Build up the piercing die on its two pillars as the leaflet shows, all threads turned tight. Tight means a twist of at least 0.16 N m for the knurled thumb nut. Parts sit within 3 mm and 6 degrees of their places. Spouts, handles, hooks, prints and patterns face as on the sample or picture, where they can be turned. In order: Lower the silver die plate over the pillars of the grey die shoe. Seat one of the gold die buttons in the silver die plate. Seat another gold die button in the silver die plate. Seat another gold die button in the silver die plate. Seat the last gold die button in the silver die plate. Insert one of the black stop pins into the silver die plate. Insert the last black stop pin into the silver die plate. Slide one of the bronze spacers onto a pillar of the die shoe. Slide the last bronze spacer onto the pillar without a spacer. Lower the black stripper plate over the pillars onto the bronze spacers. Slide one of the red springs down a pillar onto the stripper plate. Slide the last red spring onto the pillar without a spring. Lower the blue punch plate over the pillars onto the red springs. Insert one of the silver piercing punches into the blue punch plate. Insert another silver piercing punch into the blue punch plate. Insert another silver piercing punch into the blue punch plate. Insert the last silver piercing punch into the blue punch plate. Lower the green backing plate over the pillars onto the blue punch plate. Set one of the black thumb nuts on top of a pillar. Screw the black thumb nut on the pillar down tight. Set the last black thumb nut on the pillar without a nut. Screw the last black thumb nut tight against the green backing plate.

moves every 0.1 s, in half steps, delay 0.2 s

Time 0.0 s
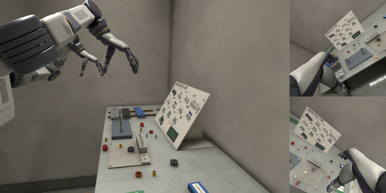C513 R475511426500600500599500517096t515488623i521606624m504606625r487607622l472604602e439492345 L422523512500600500402500483096t515512623i521394624m504394625r488393622l472396602e343522548

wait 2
Li501500500r500511501l500502501
Li502500500m501500500r500542494l502524507
Li502500500m502500500r502563467l506554496
Lr503549448l507560468
Lr502522458l505537455
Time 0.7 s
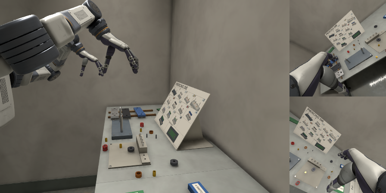C513 R475511426500600500599500517096t515488623i521606624m504606625r487607622l472604602e439492345 L422523512500600500402500483096t515512623i523395624m505394625r488439612l474425609e343522548

Ll501510466
Ll500500486
Lt500499500i501501500m500501500r500499495l500499494
L504514513t500488501i500515501m500512500
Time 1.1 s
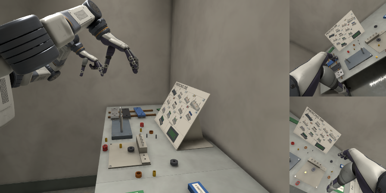C513 R475511426500600500599500517096t515488623i521606624m504606625r487607622l472604602e439492345 L422523512500600500402500483096t515512623i523395624m506394625r490461570l478462563e343522548

L510536532i500515501
L519560553t500487501i500511500m500512500
L524576568499500498500t500495500m500505500
L527586577t500499500i500501500m501500500
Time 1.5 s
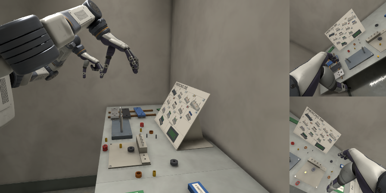C513 R475511426500600500599500517096t515488623i521606624m504606625r487607622l472604602e439492345 L424529517500600500401500483077t515500624i523410625m506406625r490460566l478461560e336521548

L528590581501500496500t500490500i500505500m500504500r500500499l500500499
L528592581t500498500i500501500m500501500
L530590581t500490500i500504500m500505499r500500498
L530590581501500497500t500503500i500498500m500501500r500500501l501500500
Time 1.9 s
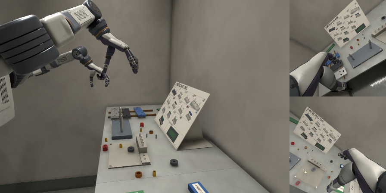C513 R475511426500600500599500517096t515488623i521606624m504606625r487607622l472604602e439492345 L430547534501600500401501483067t515493625i524413625m506410625r490460566l478461559e326514547

L530590581r500500501
L528590579501500497500i500497500
L528590579
L528590581501500497500
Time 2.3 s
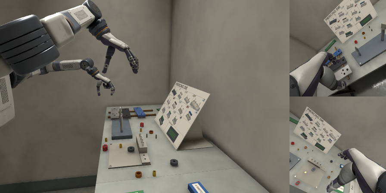C513 R475511426500600500599500517096t515488623i521606624m504606625r487607622l472604602e439492345 L435562547502600500401502483069t515495625i524411625m506411625r490460566l479461559e327516547

L530592581501500497500
L529586577
L525582570501500497500
L519570553
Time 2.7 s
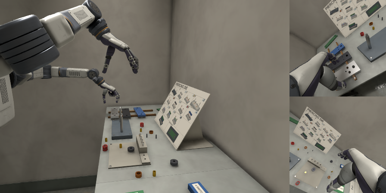C513 R475511426500600500599500517096t515488623i521606624m504606625r487607622l472604602e439492345 L441581564503600500401503483069t515495625i524411625m506411625r490460566l479461559e334524548

L511556528
L503536510
L501518502
hold
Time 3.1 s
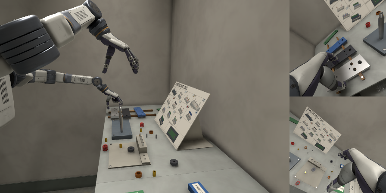C513 R475511426500600500599500517096t515488623i521606624m504606625r487607622l472604602e439492345 L443590569504600500401504483069t515495625i524411625m506411625r490460566l479461559e338530547

hold
hold
L500512500
L500526500
L500536500
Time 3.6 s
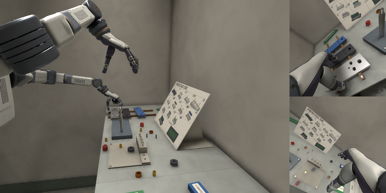C513 R475511426500600500599500517096t515488623i521606624m504606625r487607622l472604602e439492345 L443591569504600501401504483069t515495625i524411625m506411625r490460566l479461559e338531547

L501534502
L499522503
hold
hold
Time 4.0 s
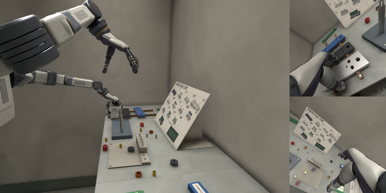C513 R475511426500600500599500517096t515488623i521606624m504606625r487607622l472604602e439492345 L443597569504600501401504483069t515495625i524411625m506411625r490460566l479461559e339533547

Lt500496500i500505500m500505500
hold
Lt500496500i500505500m500505500
Lt500496500i500505500m500505500
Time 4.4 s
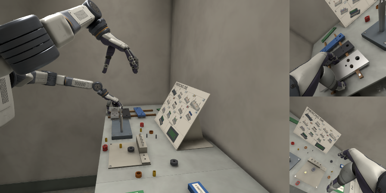C513 R475511426500600500599500517096t515488623i521606624m504606625r487607622l472604602e439492345 L443598569504600501401504483063t515492625i523415625m506415625r490460566l479461559e339533547

Lt500496500i500505500m500505500
Lt500496500i500505500m500505500
Lt500496500i500499500m500499500
Lt500496500i500499500m500499500
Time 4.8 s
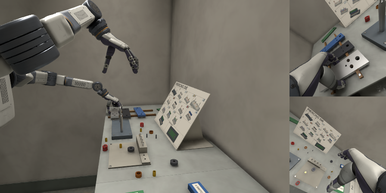C513 R475511426500600500599500517096t515488623i521606624m504606625r487607622l472604602e439492345 L443598569504600501401504483055t515489625i524418625m506418626r490460566l479461559e339533547

Lt500494500i500504500m500504499r500500499
Lt501482497i499512499m500512497r500500497l500500498
Lt502470493i499518497m500518495
Lt502468492i499519497m500518495r500500497l501500497
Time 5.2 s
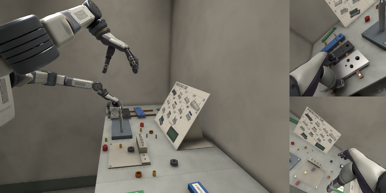C513 R475511426500600500599500517096t515488623i521606624m504606625r487607622l472604602e439492345 L443598569504600501401504483053t515486625i524418625m506418625r490460566l479461559e339533547

Lt502466491i498520497m499520495r500500497
Lr500500497l501499498
Lm499519495r500500497l500500498
Lr500500497l500500498
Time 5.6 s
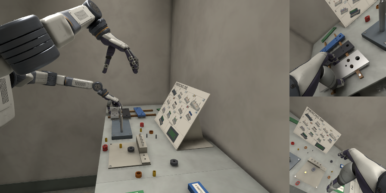C513 R475511426500600500599500517096t515488623i521606624m504606625r487607622l472604602e439492345 L443598569504600501401504483050t515485625i523420625m506420625r490460561l479460555e339533547

hold
Lt503466491r500499498l500499498
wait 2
L500490500r500499499l500499499
L500480500
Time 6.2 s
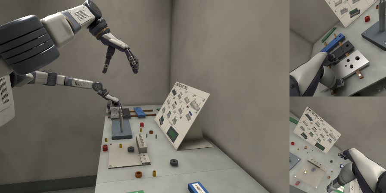C513 R475511426500600500599500517096t515488623i521606624m504606625r487607622l472604602e439492345 L443598569504600501401504483050t515485625i523420626m506420625r490459558l479460552e339533547

L500470500
L502458499r499499499l500499499
L502446499
L499436498
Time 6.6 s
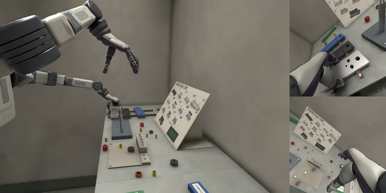C513 R475511427500600500599500517096t515488623i521606624m504606625r487607622l472604602e439492345 L443594569503600500401503483050t515485625i523421626m506421625r490458557l478458551e339532547

L499450498
L499470498500500500500
hold
hold
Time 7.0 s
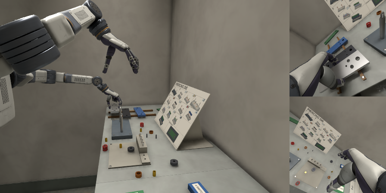C513 R475511427500600500599500517096t515488623i521606624m504606625r487607622l472604602e439492345 L443588569503600500401504483050t515486625i523421626m506421625r490458556l478458551e338530547

hold
hold
hold
L497488497
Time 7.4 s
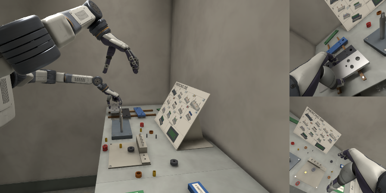C513 R475511427500600500599500517096t515488623i521606624m504606625r487607622l472604602e439492345 L443588569503600500401503483050t515486625i523421626m506421625r490458556l478458551e338530547

hold
L497488497
hold
hold
